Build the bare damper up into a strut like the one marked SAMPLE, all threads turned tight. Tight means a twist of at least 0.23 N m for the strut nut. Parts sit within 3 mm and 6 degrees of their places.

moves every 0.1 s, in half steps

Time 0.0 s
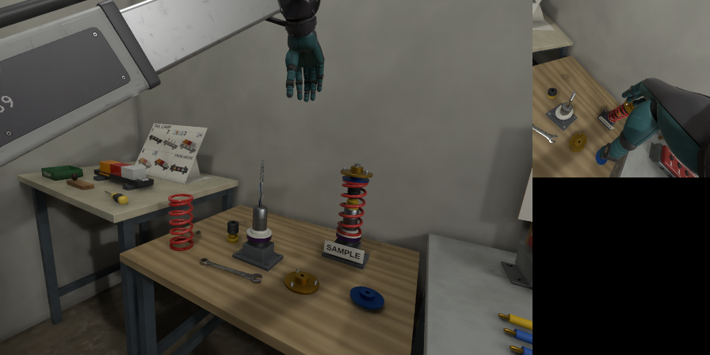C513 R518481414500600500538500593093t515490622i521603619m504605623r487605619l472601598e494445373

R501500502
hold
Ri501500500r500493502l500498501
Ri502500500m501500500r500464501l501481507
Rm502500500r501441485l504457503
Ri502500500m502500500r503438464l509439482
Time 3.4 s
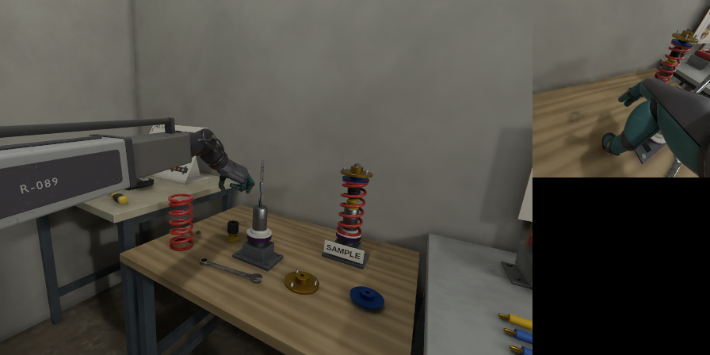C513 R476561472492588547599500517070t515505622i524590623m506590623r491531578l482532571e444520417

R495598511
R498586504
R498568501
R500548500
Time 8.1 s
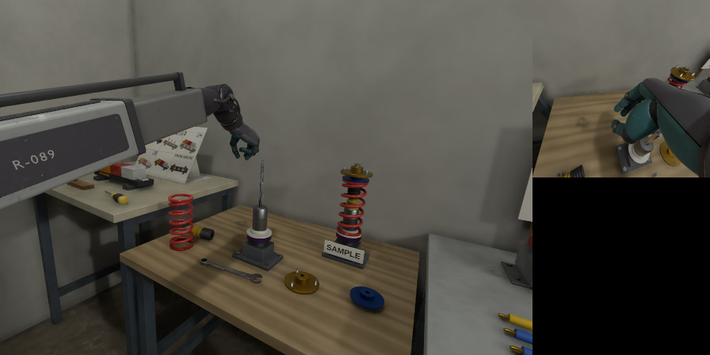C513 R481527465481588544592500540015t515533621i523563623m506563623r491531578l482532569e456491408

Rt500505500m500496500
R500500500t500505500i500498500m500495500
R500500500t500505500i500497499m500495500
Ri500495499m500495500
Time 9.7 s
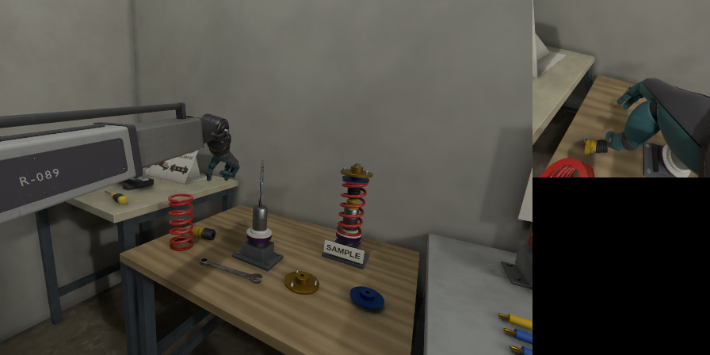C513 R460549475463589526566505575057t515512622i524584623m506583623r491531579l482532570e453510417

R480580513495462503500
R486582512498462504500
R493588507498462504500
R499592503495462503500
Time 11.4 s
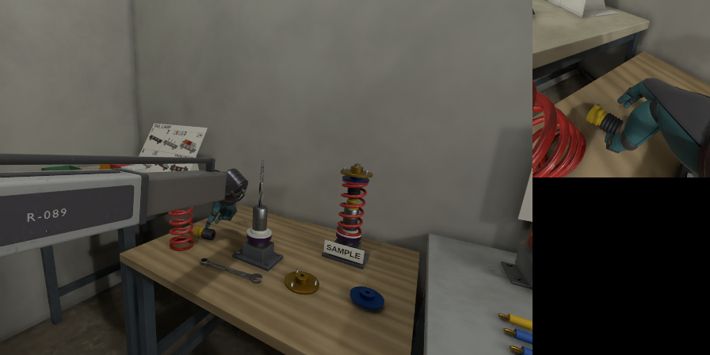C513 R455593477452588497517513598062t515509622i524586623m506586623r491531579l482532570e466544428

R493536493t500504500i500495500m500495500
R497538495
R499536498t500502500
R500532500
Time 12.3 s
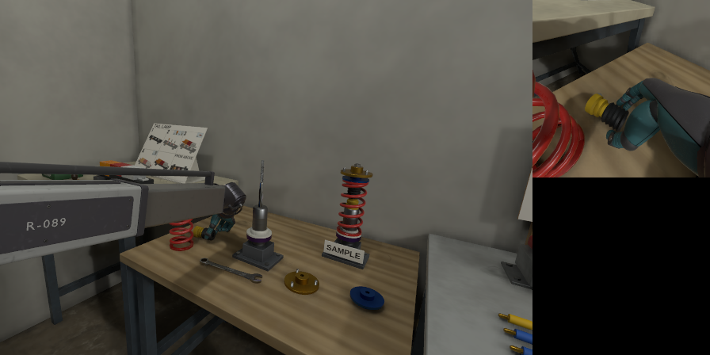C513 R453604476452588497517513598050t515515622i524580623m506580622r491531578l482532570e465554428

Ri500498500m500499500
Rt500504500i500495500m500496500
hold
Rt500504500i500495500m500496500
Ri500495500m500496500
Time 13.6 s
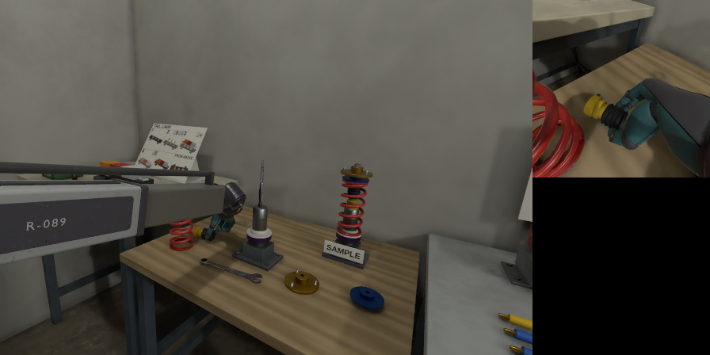C513 R453604476452588497517513598036t515519622i524571623m506570623r491531577l482532569e465554428

Rt502523494i499488497m500490496r500499496
R500496500t502523494i499487497m499488496r500499496l502500496
R500478500t502522494r500499496l502500496
R502454499499502498500r500499496
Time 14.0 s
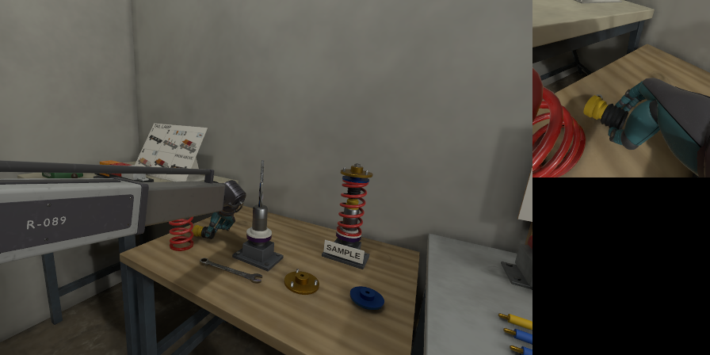C513 R453601476452588497517513598034t514520622i524570623m506569623r491530573l483531564e465553428

R507428496498500489500r500499496l501499496
R511410491497498481500
R519400485496496472500t503523494r500499496l500499496
R526398481495494467500r500499496l500500497
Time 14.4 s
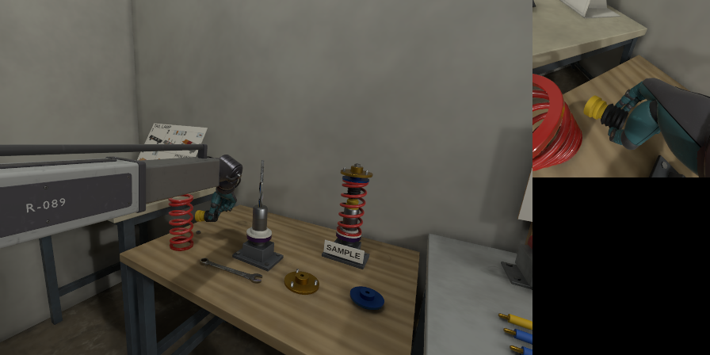C513 R457582473468594494518512598034t515520622i524570623m506569623r492529569l483530559e461535426

R531402477493494464500
R531408477494496461500r500500496
R531414477494496461500
R531418477494494461500
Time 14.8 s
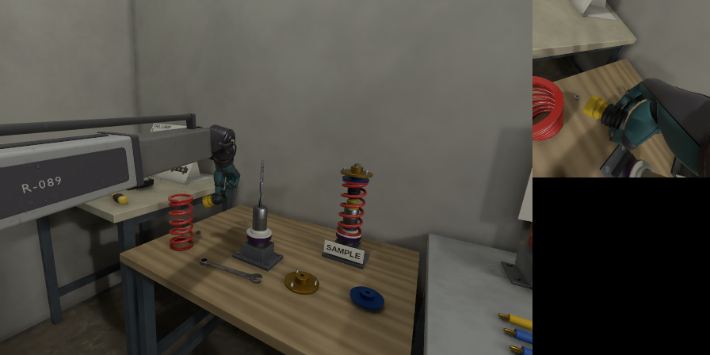C513 R465563468495599490518511598034t515520622i524570623m506569623r492528566l483530557e456514423

R529420479492494462500r500500497l500501500
R529422479492494462500
R530424480494494461500
R530426480494496461500
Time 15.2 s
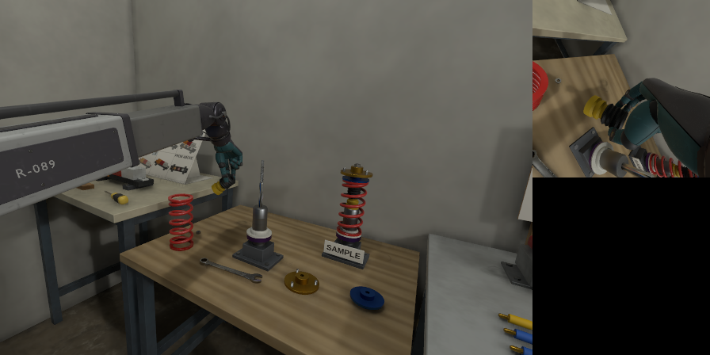C513 R472546463523596486517510598034t515520622i524570623m506569623r492528565l483531557e450500420

R529426479494496461500
R529426479494494461500
R529426479494494461500
R532426479494496461500
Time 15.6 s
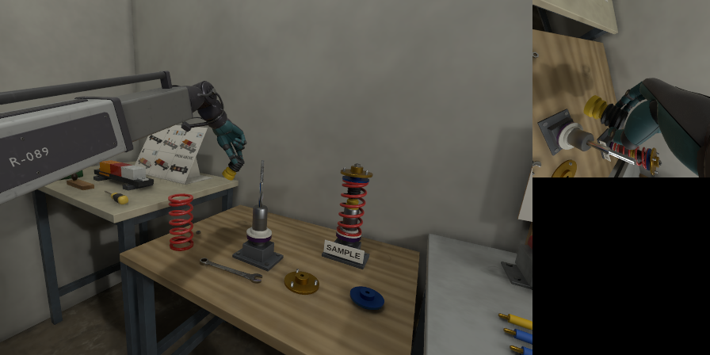C513 R479529458550585484516509598034t515520622i524570623m506569623r492528565l483531557e444490417

R533424478494496461500
R533422478494494461500
R536424474494494461500
R539422472495496463500
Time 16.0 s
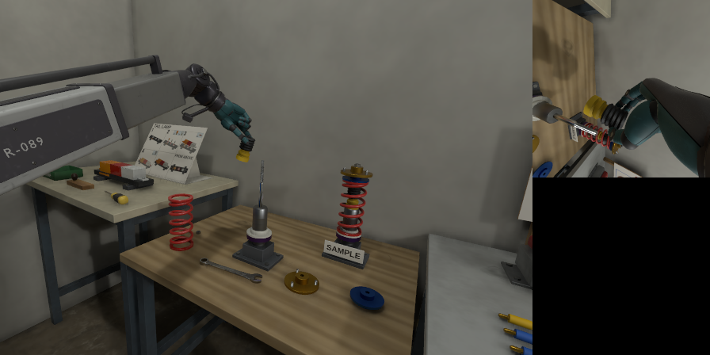C513 R487512453572567483515508599034t515520622i524570623m506569623r492528565l483531557e441482413

R542430472495496467500
R542444472495498470500
R538478475495498474500
R535510477497498481500
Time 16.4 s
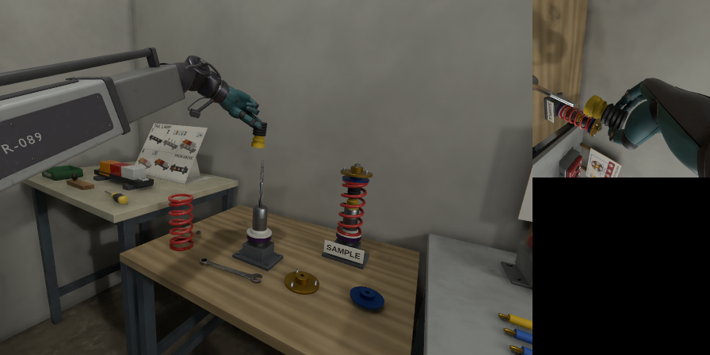C513 R496503447585551483515508599034t515520622i524570623m506569623r492528565l483531557e442479408

R523532485497498485500
R510536493498498489500
R502524499
hold
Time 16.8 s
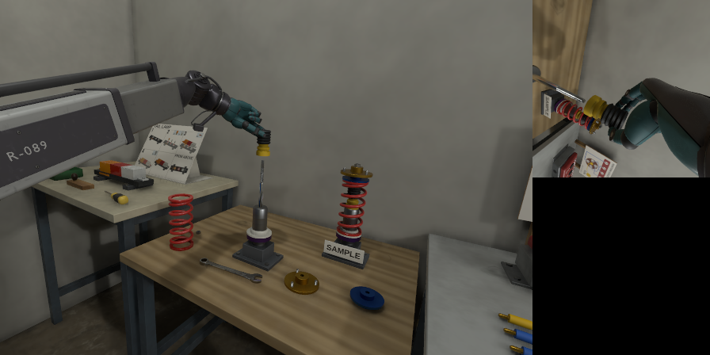C513 R498508446588545484514509599034t515520622i524570623m506569623r492528565l483531557e442487405

hold
hold
R501508502498500501500
R502516503496500501500
R504520502
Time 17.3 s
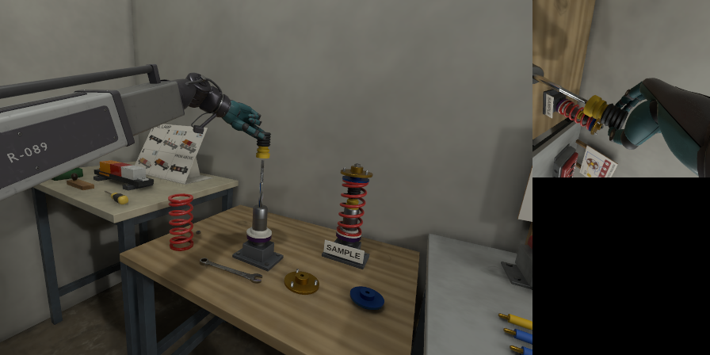C513 R498510446588545483514510598034t515520622i524570623m506569623r492528565l483531557e443488406

R504522502496500501500
R501526502
R501534502
R502552499
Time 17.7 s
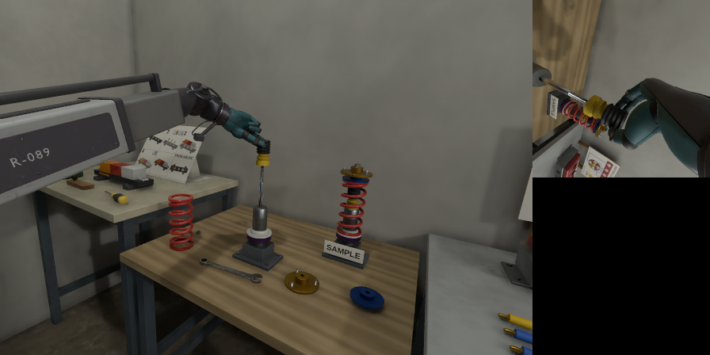C513 R498517446588544482514512598034t515520622i524570623m506569623r492528565l483531557e443493406

R502574499
R501586502498500501500
R501592502
R501584502
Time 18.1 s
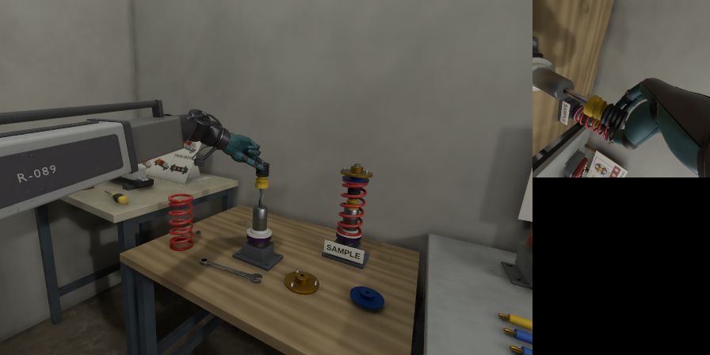C513 R498533446588544481514513598034t515520622i524570623m506569623r492528565l483531557e443507406

R502574499
R502560499
R500550500
R500536500t503523494i498487498m500490497r500501498
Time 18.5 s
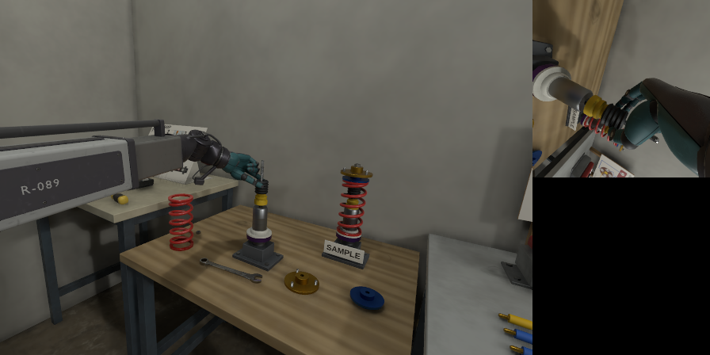C513 R498547446588545482514513598034t515520622i524570623m506569623r492528565l483531557e442519406

R503524501
R503510501
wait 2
Rt502517496i499490498m500492498r500500499l501500500
Rt501506499i500497499m500497499l501500500
Rt500499500i500501500m500501500r499500500l499500500
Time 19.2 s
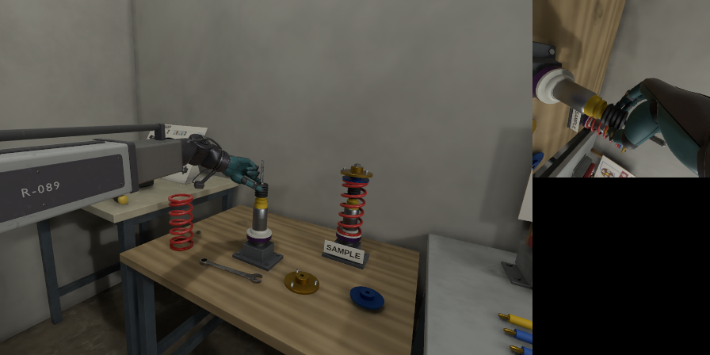C513 R498549446588545482514513598036t515520622i523571623m507570623r492529564l483531556e442521406

R498502501r499500500l500500501
R483496504t500499500i500501500m500501500r499500500
R463488510501500502500i500501500m500501500r501500500l501500500
R441482515503502512500t500498500i500503500m500503500
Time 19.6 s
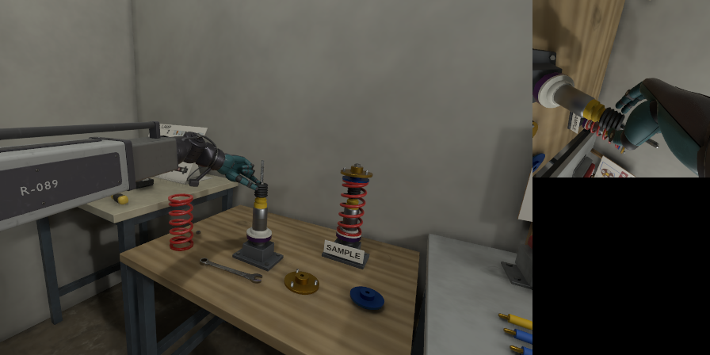C513 R492548447587546482514512598039t515518622i523572623m506571623r492529565l483531557e439520406

R424480519507504524500t500494500i500507500m500508500r500500503l500500502
R421484518509504532500t500492500i500510500m500511500r499501506l500499506
R424490516511504536500t500490500i500511500m500512500l500500510
R430494517511504538500t500490500i500511500m500511500l500501510
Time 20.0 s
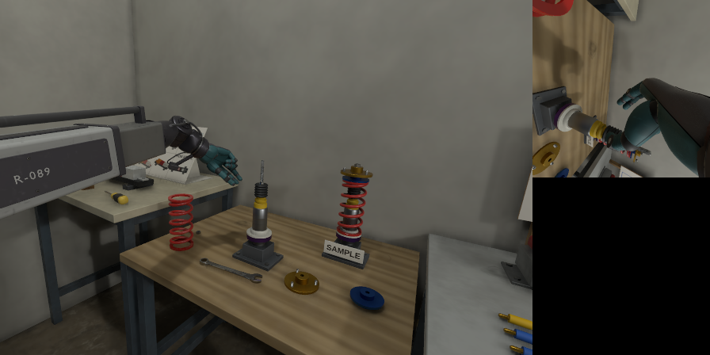C513 R475546451573566483514509599060t515509622i523584623m507583623r492530571l482531563e430512408

R434494517511504538500t500489500i500511499m500511500r500501503
R438496515511506538500t500489500i500510498m500511500r500501503l500501506
R438498515511506538500t500488500i500510498m500511500r500501503
R438500515511504538500t500489499i500510497m500511499r500501503
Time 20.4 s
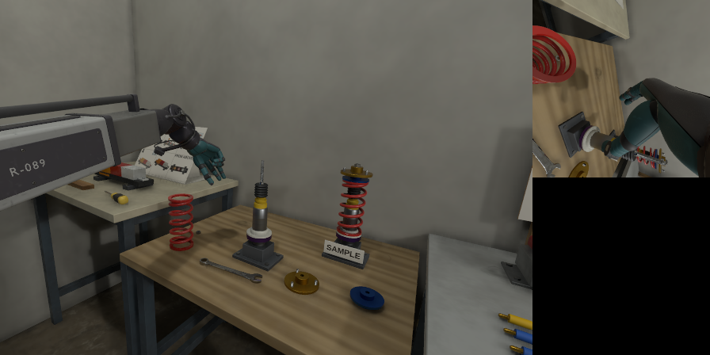C513 R462546454555583486516506599083t515497622i523595622m507595623r492531575l482531569e427505409

R439502514511504538500t500493499i500509497m500510499
R439504514511504538500t500496500r500500502l501501501
R438506515511504538500
R436508516511504538500
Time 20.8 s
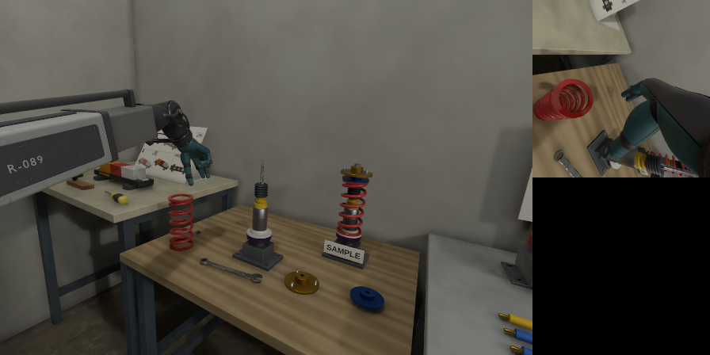C513 R445547457527596493517503598093t515490622i523604619m507605622r492532578l482532570e425502409

R433512515511504538500
R436522516511504536500
R444532513510504529500
R465536509506504520500
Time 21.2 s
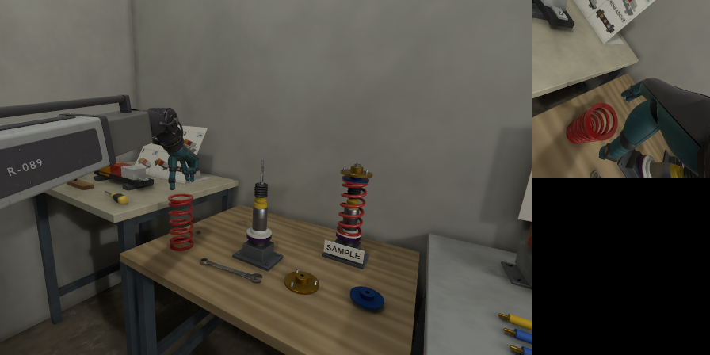C513 R431553460504600499520500598093t515490622i523604619m507605622r492532578l482532570e422505409

R488536503503502512500
R500522500
hold
hold
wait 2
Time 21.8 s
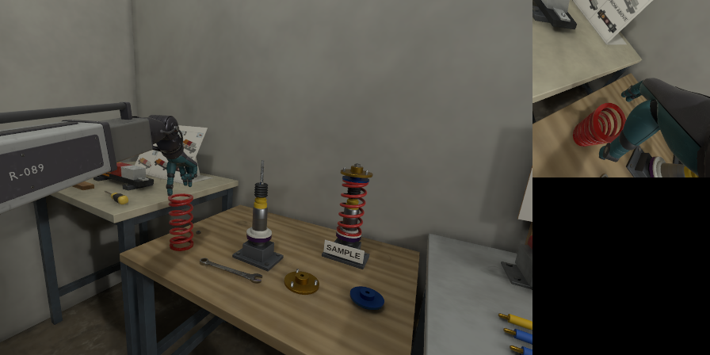C513 R430556460500600500520500598093t515490622i523604619m507605622r492532578l482532570e422510408

hold
R504500502
hold
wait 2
R501516502t500504500i500497501m500497500
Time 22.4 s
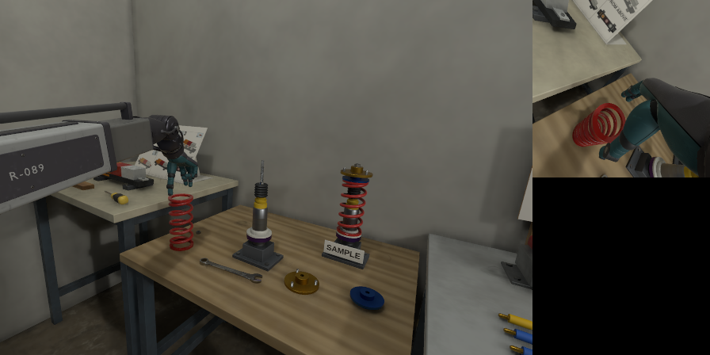C513 R430556460500600500521500598093t515490622i523604619m507605622r492532578l482532570e423510409

R501530502t500506501m500496501r500500499
R501538502t500501500i500499501m500498501r499500500
R501538502t500501500m500498500
R501534502t500509501i500497501m500494500r500499498l501500499
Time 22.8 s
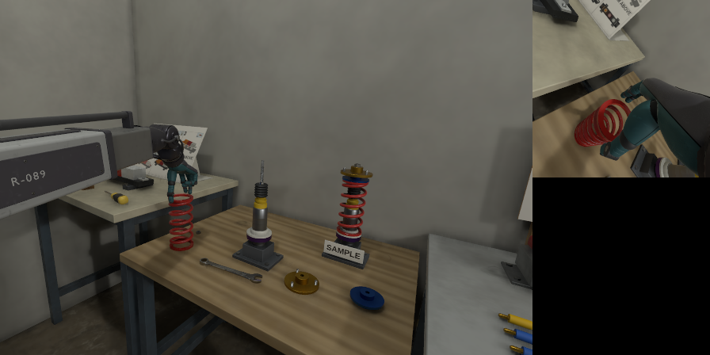C513 R430564461500600500520500598093t515493622i523602620m507602623r491532578l482532570e422516409

R501524502t500499499i500499500m500500499r500500499l500500501
Rt500503500i500498501m500499500l501500500
R503504501t500495499i500501500m500503500l500500501
hold
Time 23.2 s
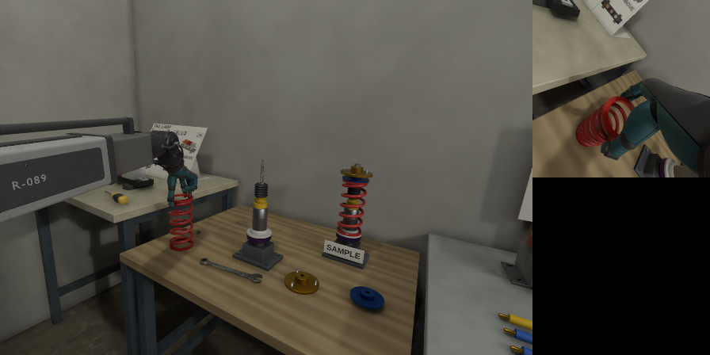C513 R430567461501600500520500598090t515495622i523600620m507601623r491532578l482532570e422519409

hold
Rt500501500i500499500m500498500
Rt500504500i500496501m500495500
hold
Rt500504500i501500500m500495500
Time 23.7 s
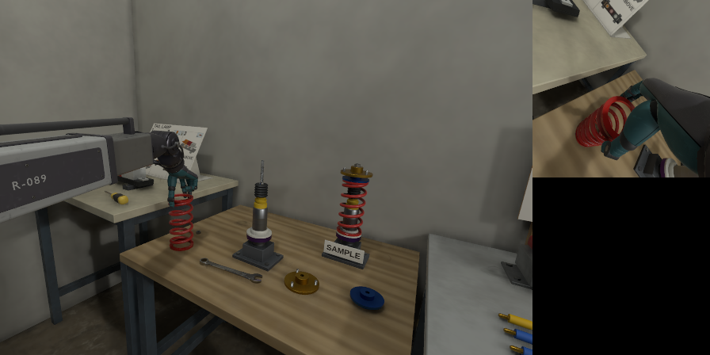C513 R430567461501600500520500598085t515497622i523597621m507597623r491532578l481532570e422519409

Rt500504500i500501500m500495500
Rt500504500i500497501m500495500
Rt500504500i500499500m500495500
Rt500504500i500497501m500495500
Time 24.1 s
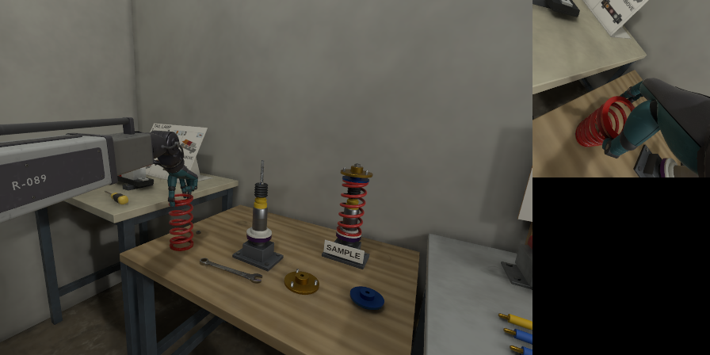C513 R430567461501600500520500598078t515501622i524597621m506591623r491532578l481532570e422519409

Rt500502500i500501500m500495500
Rt500501500i500503499m500499500
Rt500512501i500498501m500494500r500499498l501500499
Rt501525499i499491502m500489499r500499496l502499497
R502496499t501532496i499486502m500484498l502499496
R500482500t501531496i499489502r500499496l502500496
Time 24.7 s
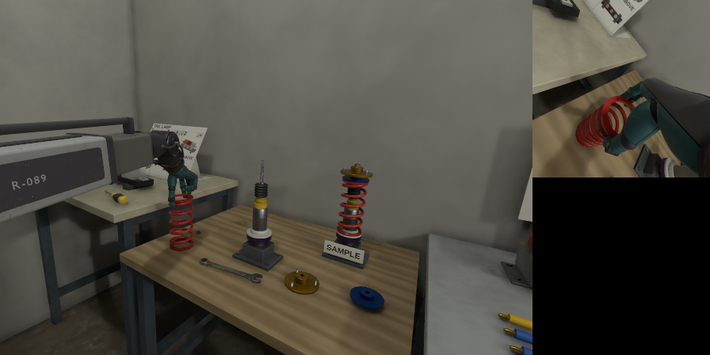C513 R430567461500600500520500598073t516504622i524595622m506590623r491531575l482531568e422518409

R503460501t501532495i499487502m500481497r500499496l502500496
R515432497501504502500r500499496l502500496
R527404494501510502500r500499496l501499496
R537396490500512500500r500499496l501499496
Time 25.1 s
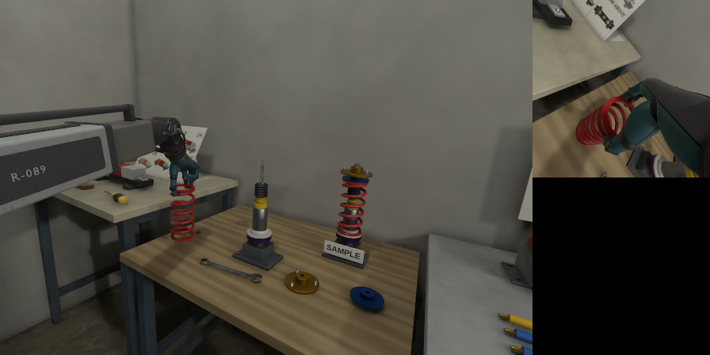C513 R433555460500600500524500597072t516505622i524594622m506589623r492530572l484531562e424508409

R544396490499512498500
R548400490500514500500r500499496l500500497
R550400489500516500500
R550400489500516500500r500500496
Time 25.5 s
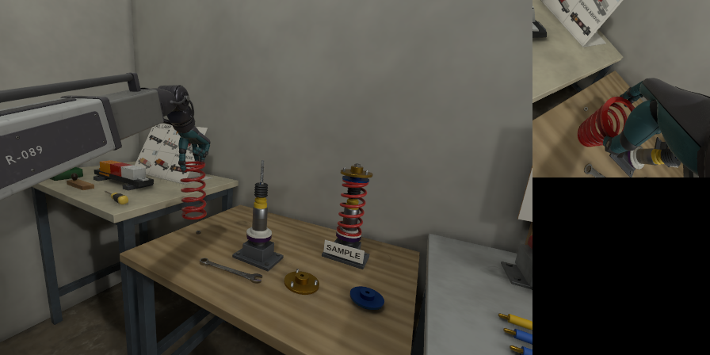C513 R441537459500600500532500595072t516505622i524594622m506589623r492529568l483530559e430491408

R552400488499516498500
R552400488501518497500t500532495i499489501r500500497l501501499
R552402488502518499500
R552402488500518500500r500500497
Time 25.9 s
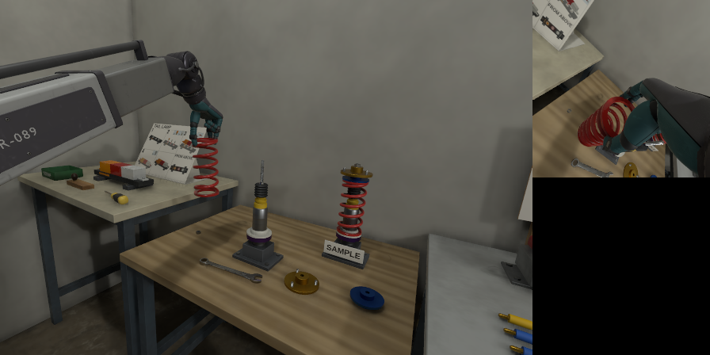C513 R453514456500600500546500589071t515505622i524593622m506589623r492529565l483531557e436473408

R550402489499518498500
R553402489499518498500
R556404487500516500500
R558406486500516500500
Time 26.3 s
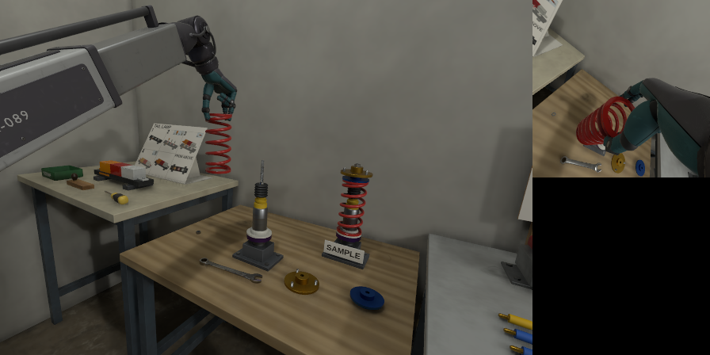C513 R464494453500600500557500582071t515505622i524592622m506589623r492529565l483531556e443456408

R562410485499518498500
R570416483499516498500
R579426482500516500500
R587448479500514500500
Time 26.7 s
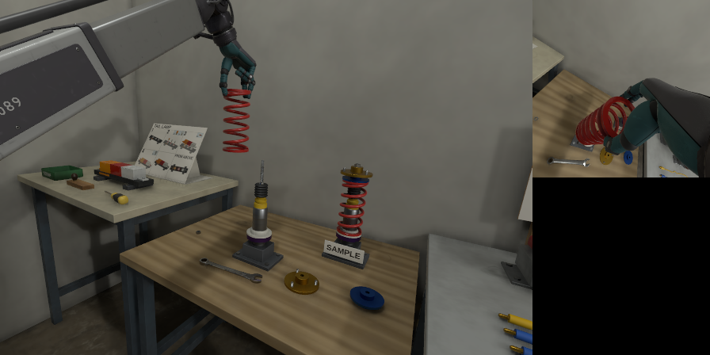C513 R477479450500600500565500576071t515505622i524592622m506589623r492529565l483531556e454440408

R589474479499512498500
R582498479501512497500
R567516485502510499500
R539526491500506500500
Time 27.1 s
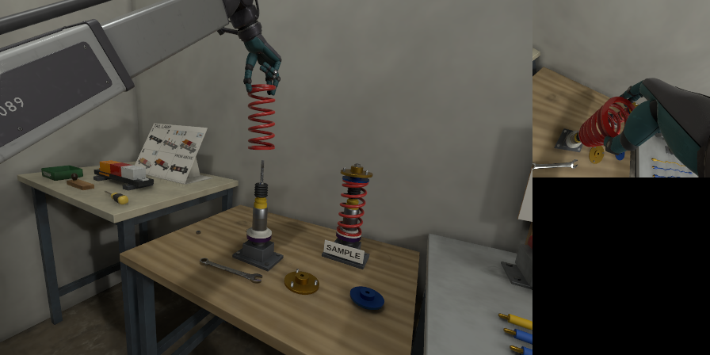C513 R497477446500600500573500568071t515505622i524592622m506589623r492529565l483531556e468440407

R517526496499504498500
R503514498
hold
hold
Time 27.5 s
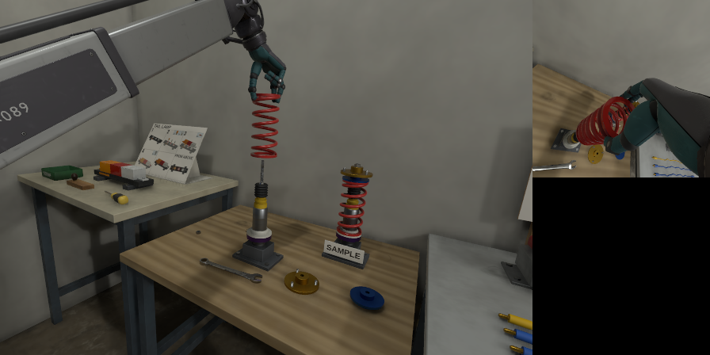C513 R499481446500600499574500567071t515505622i524592622m506589623r492529565l483531556e469444407

hold
hold
hold
R499492498
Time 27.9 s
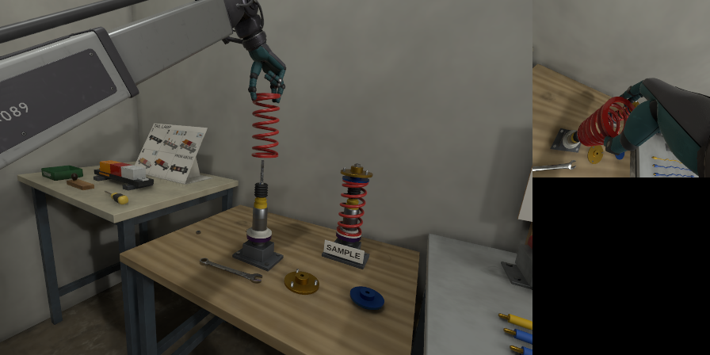C513 R499481446500600499574500567071t515505622i524592622m506589623r492529565l483531556e469444407

hold
Rt502531495i498491501m500481497l500500501
hold
hold
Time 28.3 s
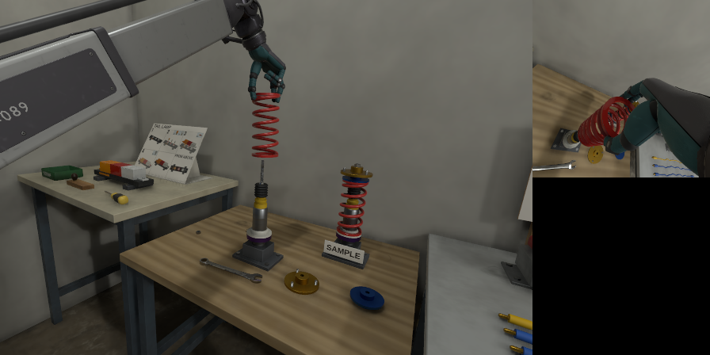C513 R499481446500600499574500567071t515505622i524592622m506589623r492529565l483531556e469443407

R502506499503500505500
R503522501504500509500
R503540501504500509500
R502550499
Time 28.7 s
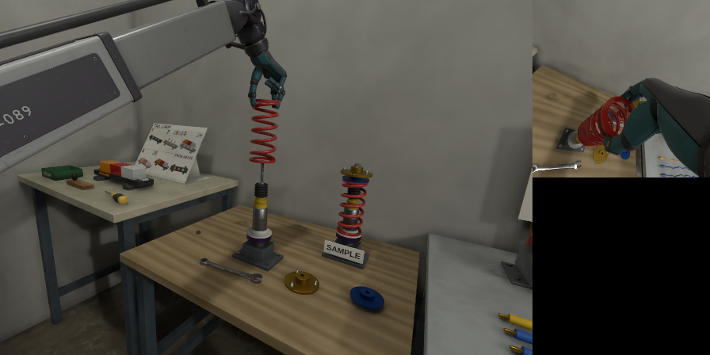C513 R499487446495600502574502567071t516505622i523593622m506589623r492529564l483531556e471448406

R501566497
R500580500
R500586500
R500586500
